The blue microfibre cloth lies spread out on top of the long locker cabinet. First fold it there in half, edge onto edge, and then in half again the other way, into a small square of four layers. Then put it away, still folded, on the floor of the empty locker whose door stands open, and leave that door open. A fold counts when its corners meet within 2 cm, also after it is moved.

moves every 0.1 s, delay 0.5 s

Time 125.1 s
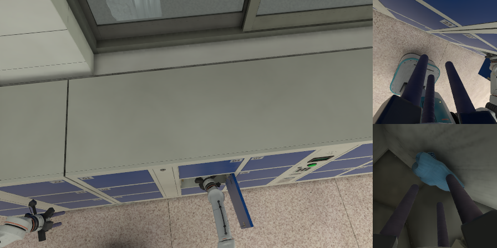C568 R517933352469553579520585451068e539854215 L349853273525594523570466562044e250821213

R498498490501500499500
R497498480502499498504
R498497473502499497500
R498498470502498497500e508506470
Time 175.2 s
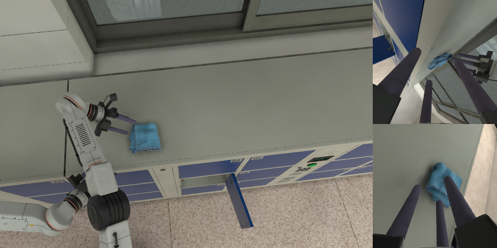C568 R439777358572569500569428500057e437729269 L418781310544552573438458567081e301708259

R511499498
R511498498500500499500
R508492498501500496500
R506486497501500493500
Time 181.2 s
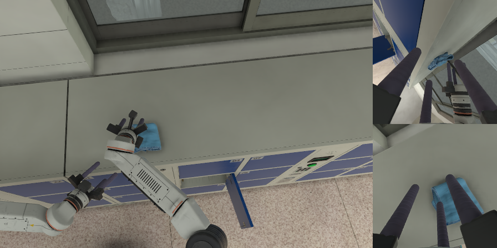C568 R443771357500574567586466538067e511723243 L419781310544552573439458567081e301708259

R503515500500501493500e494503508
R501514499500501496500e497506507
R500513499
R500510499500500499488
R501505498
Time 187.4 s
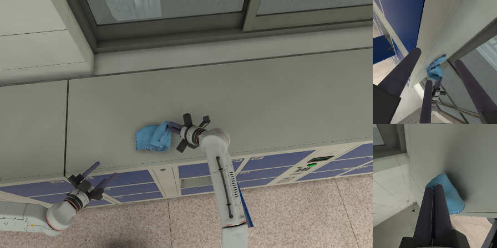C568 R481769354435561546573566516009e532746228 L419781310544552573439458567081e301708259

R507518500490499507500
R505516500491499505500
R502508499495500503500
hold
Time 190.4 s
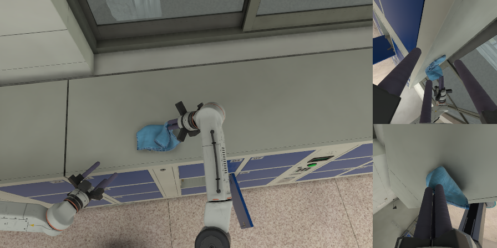C568 R479767354445581520583551522009e516736245 L419781310544552573439458567081e301708259

hold
R499499499500500500490
hold
hold
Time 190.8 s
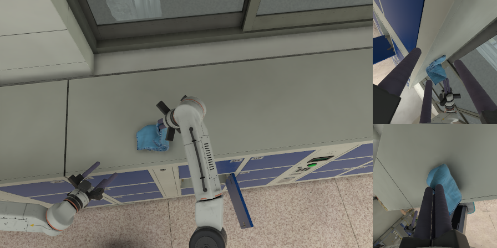C568 R471761353458588520586532540009e512729245 L419781310544552573439458567081e301708259

hold
hold
hold
hold
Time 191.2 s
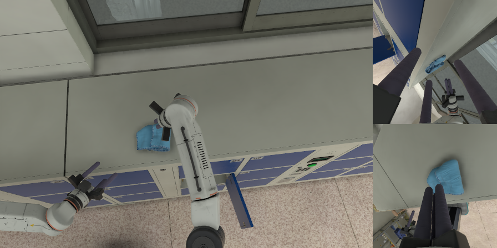C568 R469759352462590521586526544009e511728246 L419781310544552573439458567081e301708259

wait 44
R498500499501500500500
R492505500506502499500
R486511501512504498500e519511487
R482514501515505497500
R481515502517505497500
R480514503517505498500
R480514502517505498500
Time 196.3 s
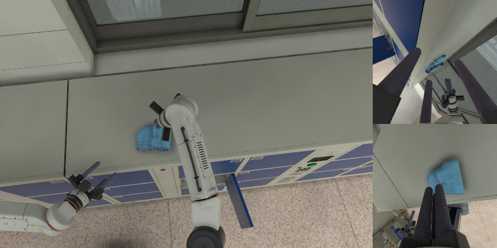C568 R469759352462590521586526545009e511728245 L419781310544552573439458567081e301708259

R481516502517505497500
R482517501516504498500
R489520500510502499500e504503496
R498521499504501500500e502501498
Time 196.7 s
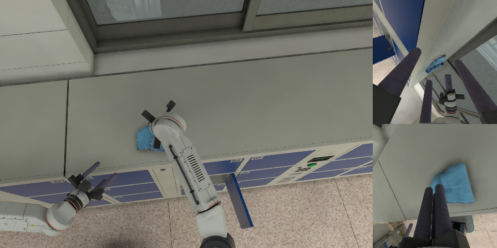C568 R462766354468585542590513543009e520732238 L419780310544552573439458567081e301708259

R505517499e502504499
R509512498e504507498
R513503498
R515495498
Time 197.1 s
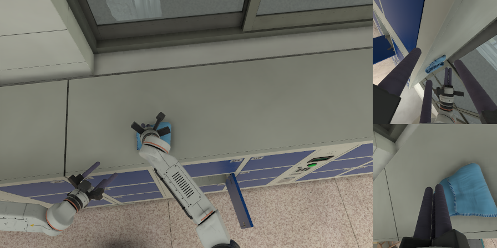C568 R454773355474572564593500537009e525734233 L419781310544552573439458567081e301708259

R515488498
R515483498
R518482498500500499500
R523485498
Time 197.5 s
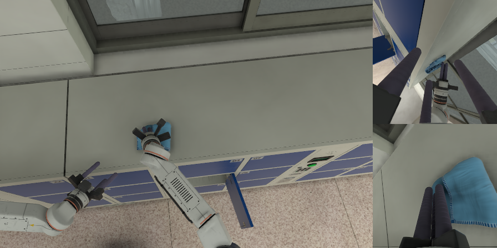C568 R455781355475570567593499537009e527736231 L419781310544552573439458567081e301708259

R527490498
R528495497e507510492
R528502497
R528507497
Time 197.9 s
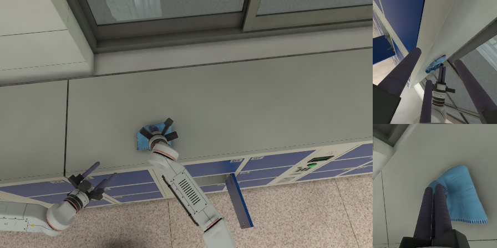C568 R462777354475570567593499537009e529736228 L419781310544552573439458567081e301708259

R527508497
R525508497500500499510
R518499494500500497500
R509489490500500495512
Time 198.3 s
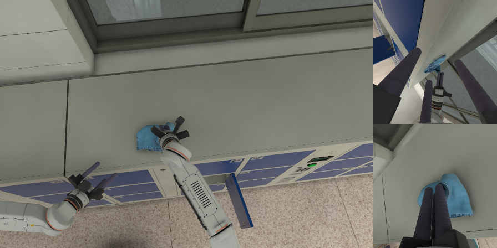C568 R474773354475570567593498537009e532738223 L419781310544552573439458567081e301708259

R498478486500500492500
R492472485500501491509
R490473486500501491500
R492479489500500493500
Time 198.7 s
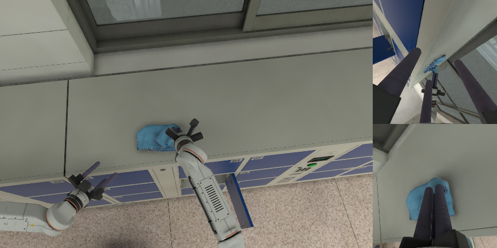C568 R486777353475570567593498537009e536742218 L419781310544552573439458567081e301708259

R495488494500500496500e498497503
hold
hold
hold
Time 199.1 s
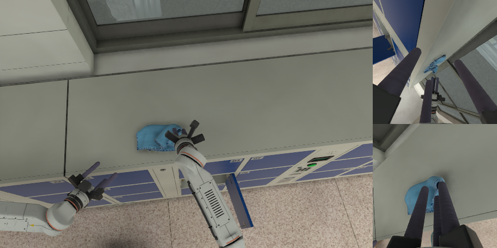C568 R488769348483572567592488536030e536739215 L419781310544552573439458567081e300708259

R495501490503499498503
R492503480506498496505
R490506471508498495500
R488508466509498494504
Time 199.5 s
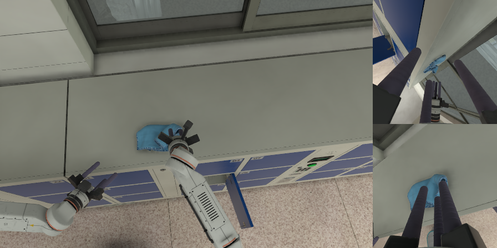C568 R486764345488573567591482536030e535737216 L419781310544552573439458567081e301708259

R486509465510497493500
R486509467509497493500
R488507472508498495500
R491504479506498496500
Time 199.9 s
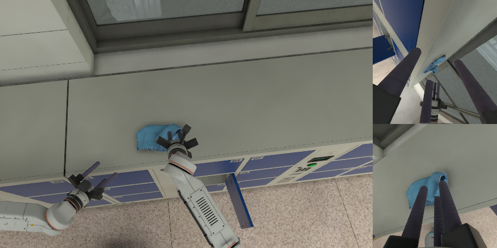C568 R484765341489571570590477537035e537739212 L419781310544552573439458567081e301708259

R495502488
hold
R498499500500500500500
R498499500
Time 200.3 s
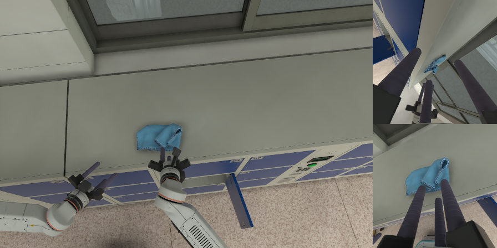C568 R479769326493560579586463536039e542748199 L419780310544552573439458567081e301708259

hold
hold
hold
R500499498
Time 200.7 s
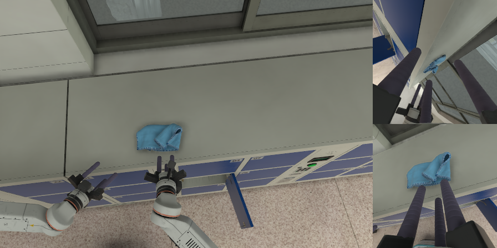C568 R477771321494556582584458535039e544752195 L419781310544552573439458567081e301709259

hold
hold
hold
R496500506497495502497 L506498506499502500491
R493502512494490505492 L514497514498504501478
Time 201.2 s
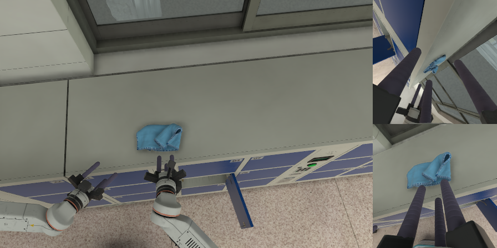C568 R477771321494556583584458535039e544752195 L419781310544552573439458567081e301708259

R492503515493488506500 L520497521498505502500
R492502516493487506487 L525496525497507503479
R492501515493486506500 L526495526497508503500
R491501514493487507495 L526494526497508503487e520505510
R491501514493487507500 L526495525497508503500
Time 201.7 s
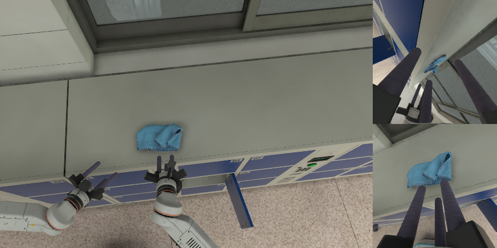C568 R476771322490558581583460538039e544751195 L420780311545552572439458568081e301709260

R492501515493487506495 L526495526497507502487
R492501515493487506500e491496528 L525495526497507502500
R492502514493487507495 L525495526497508503489e524517515
R492504513493487507500 L523499524497507502500e523523517
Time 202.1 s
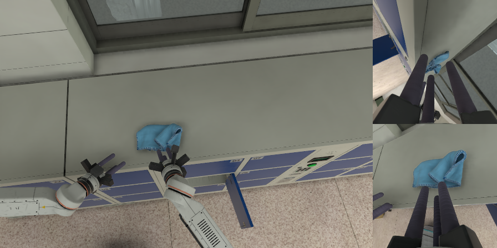C568 R473773329470564570577473558025e542748201 L431779322549558565448459575046e309709262

R492506512494489506500 L520503520498506502500e521524515
R493511508496493503500 L513509513
R496514503 L506513505500501500500
R497514500 L502514501
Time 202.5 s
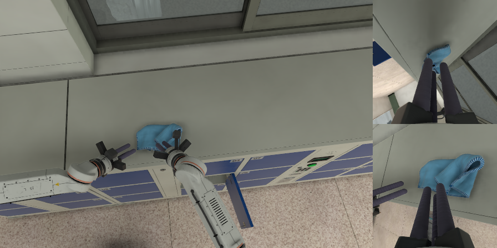C568 R470774336451568555566488574015e539744211 L443777334553563557459461582021e320711267

R499512499 L500512501
R504508498 L500507500
R510505496
R513503495
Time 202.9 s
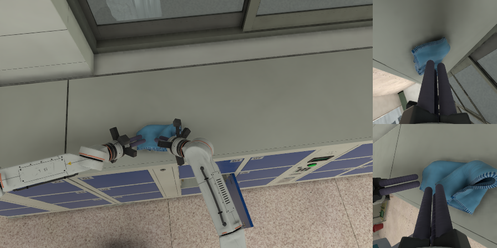C568 R468778342438567540554500584010e534745222 L452780344555567549467463587010e328719272

R514502494
R514502494
R513502494500500500500
R513502494
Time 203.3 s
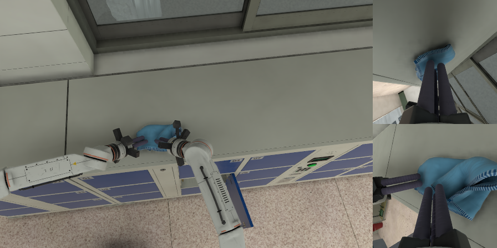C568 R468783342438567540554500584010e535746222 L453785345555567549467463587010e330721273

R514502495
R514502496
R512502496
R507502497 L499500499
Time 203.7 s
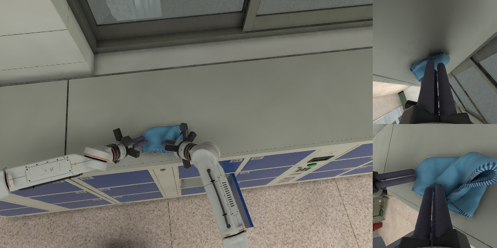C568 R474785340437567540554500584010e536748219 L453785345555567549467463587010e330721273

hold
hold
hold
hold
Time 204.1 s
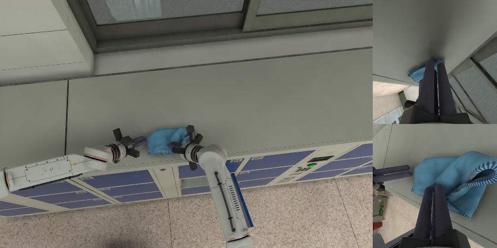C568 R481785339437567540554500584010e538749216 L453785345555567550467463587010e330721273

hold
L499498500
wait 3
R499492498 L491495495500498500504
R499483497500500500504 L483489490500496500510e487489494
